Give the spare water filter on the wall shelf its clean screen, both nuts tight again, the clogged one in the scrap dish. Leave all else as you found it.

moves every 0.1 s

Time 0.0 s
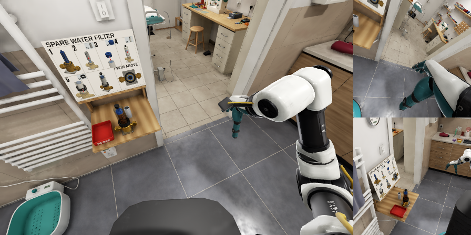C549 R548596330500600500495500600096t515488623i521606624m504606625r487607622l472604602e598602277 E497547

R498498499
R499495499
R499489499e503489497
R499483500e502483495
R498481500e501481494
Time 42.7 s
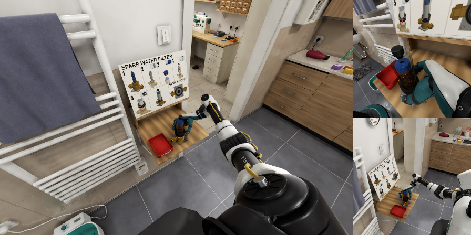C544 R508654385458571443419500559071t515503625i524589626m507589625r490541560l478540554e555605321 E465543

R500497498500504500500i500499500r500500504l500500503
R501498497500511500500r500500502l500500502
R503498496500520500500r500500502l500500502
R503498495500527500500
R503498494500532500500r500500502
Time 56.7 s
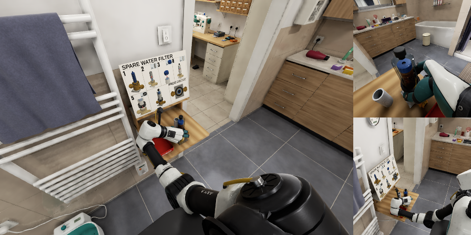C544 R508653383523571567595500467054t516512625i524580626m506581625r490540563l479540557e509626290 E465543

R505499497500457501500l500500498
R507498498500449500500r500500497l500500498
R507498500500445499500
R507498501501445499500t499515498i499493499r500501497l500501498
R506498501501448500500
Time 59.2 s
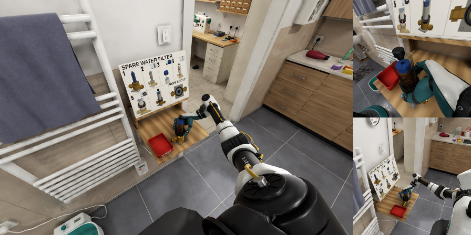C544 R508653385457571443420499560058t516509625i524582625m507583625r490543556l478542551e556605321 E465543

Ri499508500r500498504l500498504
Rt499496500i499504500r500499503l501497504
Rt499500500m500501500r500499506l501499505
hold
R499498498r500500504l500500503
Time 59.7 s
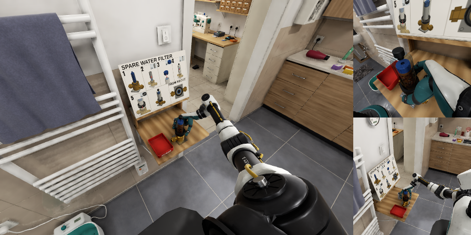C544 R508653385458571443420500559070t515504625i523589625m507589626r490541562l478539557e556605321 E465543

R499498497r500500502
Rr500500502l500500502
hold
Rl501500501
Rr500499501
R500497499
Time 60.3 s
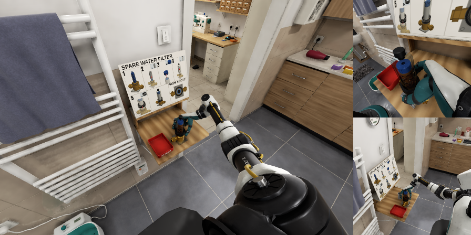C544 R508653385458571443420500559069t515505625i523589625m507589626r490540566l479539559e556605321 E465543

R500494499500500499500
R500489498501501499500
R500480498502502498500
R500473497503503498500
R500466498504504497500
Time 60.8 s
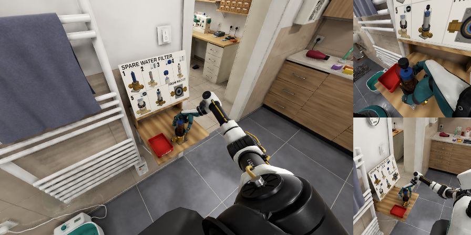C544 R508645385458574447421500562069t515505625i523589625m507589626r490540566l479539559e562605318 E465543

R500466497505504496500t500504500i500495500m500495500
R499469497509504492500
R498474496513504487500
R496481494519504482500t500503500i500498500
R495486494523504479500t500501500i501500500
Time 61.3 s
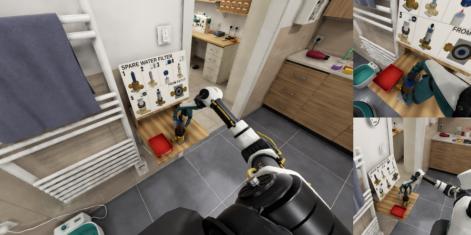C544 R508634384473591468426502568060t515509625i523584625m507584626r490540566l479539559e573604313 E465543

R495489493525503478500t500503500i500498500m500498499
R495490494523503479500t500503500i500495500m500495500
R496492496518503483500t500504500m500495500
R497495497512502489500t500504500i500495500m500495500
R499497499506501494500t500504500i500495500m500495500
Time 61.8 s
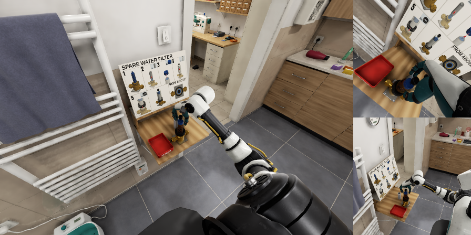C544 R508631384499600499430500571050t515514625i524578625m507578625r490540566l479539559e568613308 E465543

R500499499t500504500i500495500m500495500
Rt500504500i500495500m500495500
Rt500504500i500495500m500495500
Rt500505500i501500500m500495500
Rt500506499i500498500m500498499
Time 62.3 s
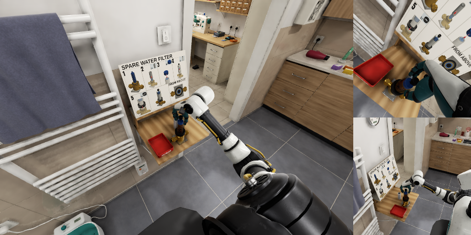C544 R508631384500600500430500571042t515517625i524574625m507573626r490540566l479539559e567614307 E465543

Rt501513498i499495499m500496498r500500497l500500498
R499500499t501515497i499493499m499494498
Rr500500497l501500497
Rt501515497i499491498m500491498r500500497
Rt501516497i499490498m500490498l501501498
Rr500500497l501501498
Rt501517497r500500497l500500498
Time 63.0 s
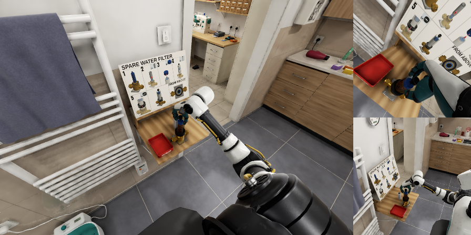C544 R508631384500600500430500571039t515519624i524573625m506573625r490540561l479540555e567614307 E465543

Rl500500498
R500497499r500501497l500500498
R500495499
R500492500501499500500
R499491499t501518496r500501499l500501499
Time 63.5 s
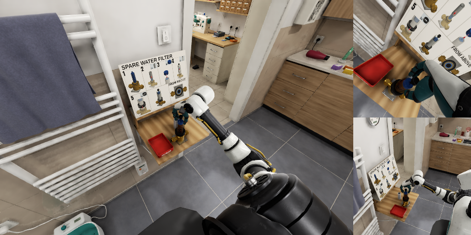C544 R508630384500600500430500571039t515518624i524573625m506573625r490541557l479540552e567613307 E465543

R499491499
R499493499
Rm500491497r500501499l500501499
hold
hold
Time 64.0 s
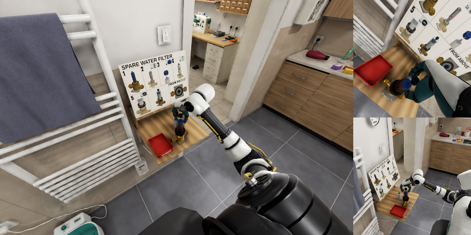C544 R508628384500600500429500571039t515519624i524573625m506573625r490542556l478542551e567613308 E465543

hold
hold
R499497499
hold
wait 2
R499494499
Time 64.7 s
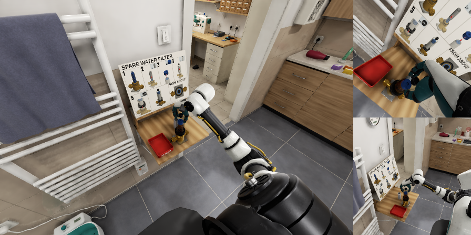C544 R508628384500600500429500571039t515518624i524573625m506572625r490542556l478542551e567613308 E465543

R500490499
R500482499
R500476498
R499470499
R499466499
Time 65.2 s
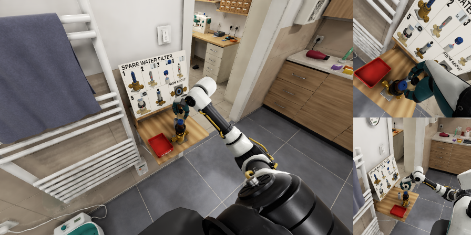C544 R508619384500600500429500571039t515518624i524573625m506572625r490542556l478542551e568609312 E465543

R499463499
R499463499
R500464500
R501467502500501500500
R503476509500502500500
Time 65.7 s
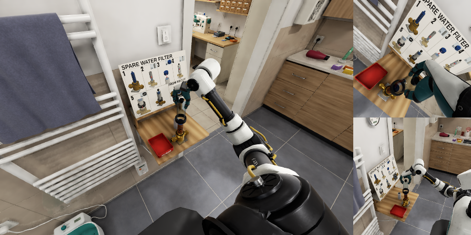C544 R508602385500600500430500571039t515518624i524572625m506572625r490542556l478542551e566602319 E465543

R506488516500503500500
R509504526500504499500
R512517533500504499500
R514528536500504500500
R514532536501504500500
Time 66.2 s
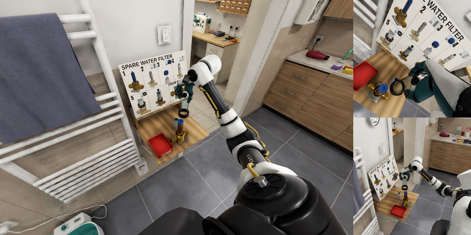C544 R513606398500600499434501575039t515518624i524572625m506572625r490542556l478542551e560601322 E465543

R513536532501505500500
R510538526501505500500
R507540518501504500500
R505542511501504500500
R502539504501504499500
